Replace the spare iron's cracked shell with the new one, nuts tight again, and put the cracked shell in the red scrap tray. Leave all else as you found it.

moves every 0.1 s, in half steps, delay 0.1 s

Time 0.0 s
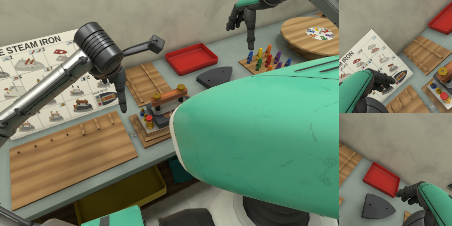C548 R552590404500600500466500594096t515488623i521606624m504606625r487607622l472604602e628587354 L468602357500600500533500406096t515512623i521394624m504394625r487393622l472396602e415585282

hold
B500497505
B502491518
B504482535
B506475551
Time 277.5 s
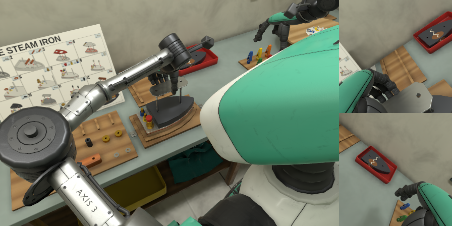C548 R582606413500600500453500588096t515488623i524606624m506606625r490540566l479540559e660590351 L500624388508600503546499411047t515484624i521422625m505422625r488422622l472425609e453574297

hold
L499504497502502501500
L498510495503504503500
L498508495
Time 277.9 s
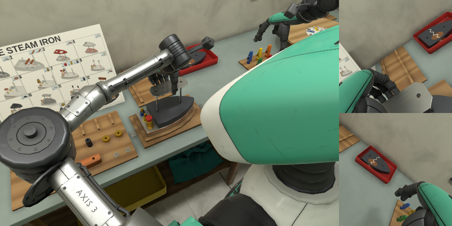C548 R582606413500600500453500588096t515488623i524606624m506606625r490540566l479540559e660590351 L500625388508600504545500411047t515484624i521422625m505422625r488422622l472425609e452574297

L497504497
hold
L499500497
L503498497
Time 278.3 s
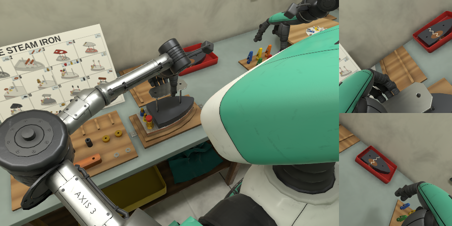C548 R582606413500600500453500588096t515488623i524606624m506606625r490540566l479540559e660590351 L499626387507600505545501410047t515484624i521422625m505422625r488422622l472425609e452574296

hold
L504498499
L504500501
L503500503
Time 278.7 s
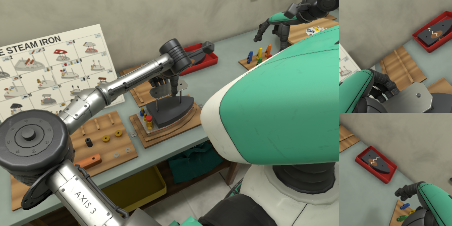C548 R582606413500600500453500588096t515488623i524606624m506606625r490540566l479540559e660590351 L500626387507600505544501410047t515484624i521422625m505422625r488422622l472425609e452574297

L501500504
L497498503
L496498501
L496498499
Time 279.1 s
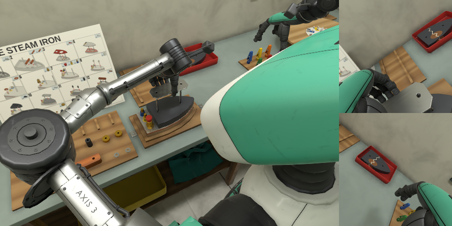C548 R582606413500600500453500588096t515488623i524606624m506606625r490540566l479540559e660590351 L500626388507600505545501410047t515484624i521422625m505422625r488422622l472425609e452575297

L497498497
L498500495
L499500496
L501500496
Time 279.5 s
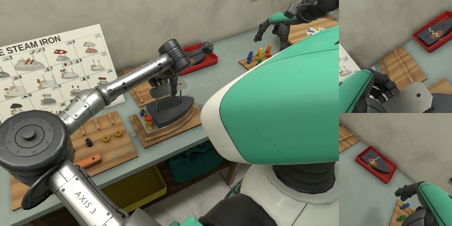C548 R582606413500600500453500588096t515488623i524606624m506606625r490540566l479540559e660590351 L499626387507600505544501410047t516484624i521422625m505422625r488422622l472425609e452575297

L503498497
R501498498 L504498499
hold
L502500501
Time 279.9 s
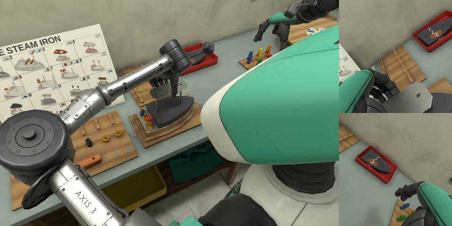C548 R582605413500600500453500588096t515488623i524606624m506606625r490540566l479540559e660590351 L500626387507600505544501410047t516484624i521422625m505422625r488422622l472425609e452575297

L498502499
L498502499
hold
L500498500
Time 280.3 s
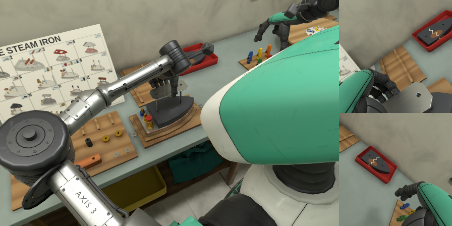C548 R582605413500600500453500588096t515488623i524606624m506606625r490540566l479540559e660590350 L500627387507600505545501410047t516484624i521422625m505422625r488422622l472425609e452575297

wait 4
L502498501
hold
hold
hold
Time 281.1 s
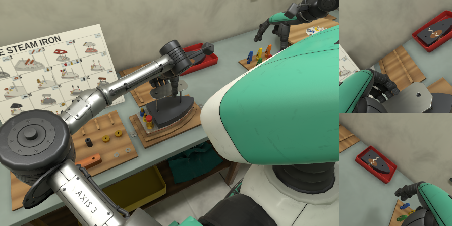C548 R582605413500600500453500588096t515488623i524606624m506606625r490540566l479540559e660590350 L500627388507600505544501410047t516484624i521422625m505422625r488422622l472425609e452575297

L500504500
L500510500t499482497m499505498r500503499
L500514500
L500512500
L503508499
